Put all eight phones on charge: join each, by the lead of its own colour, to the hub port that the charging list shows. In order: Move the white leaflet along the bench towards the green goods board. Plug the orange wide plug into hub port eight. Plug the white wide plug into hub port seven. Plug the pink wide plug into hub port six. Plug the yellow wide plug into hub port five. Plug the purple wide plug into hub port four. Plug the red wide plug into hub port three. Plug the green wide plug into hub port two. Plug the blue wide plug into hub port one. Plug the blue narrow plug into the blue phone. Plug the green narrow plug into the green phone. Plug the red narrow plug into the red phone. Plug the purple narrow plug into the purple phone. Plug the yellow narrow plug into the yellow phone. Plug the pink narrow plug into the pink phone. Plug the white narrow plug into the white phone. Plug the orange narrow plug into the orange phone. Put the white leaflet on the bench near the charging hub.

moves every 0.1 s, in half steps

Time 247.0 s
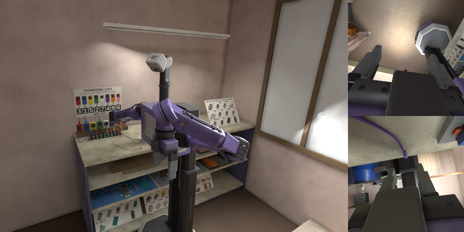C518 R480681644539564434586500552042e394630628 L497608412500600500447500585094e566595435

R498474501494496495500
R497468502491496494500e497508490
R496468505491496494500
R498480504492496496500
R498496504495496496500
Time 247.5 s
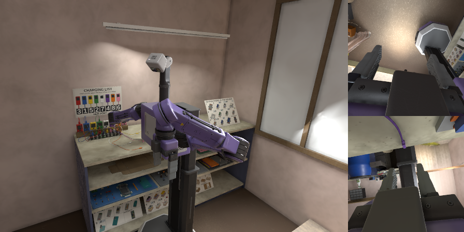C518 R479675644544559432584500555042e394631626 L497609412500600500447500585094e566595435

R500518500
R500534500
R500538500
R500532500
R500518500
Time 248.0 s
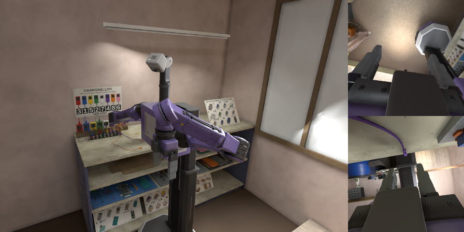C518 R479681644545557432583500555042e394632626 L497608412500600500447500585094e566595435

R500508500
hold
hold
hold
R507512492500500500474
R514524485
